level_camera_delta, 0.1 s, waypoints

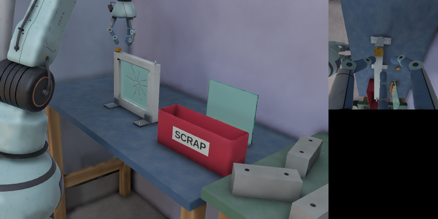R -143 243 1342, 1 100 0, 97 -1 24, 41, tips 0 -28 147, 25 14 147, -25 14 146. Base. Camera 512, 2 36 93, 100 -5 0

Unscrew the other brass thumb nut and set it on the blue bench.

R477506507500507501501i500500500m499500500 B500500500
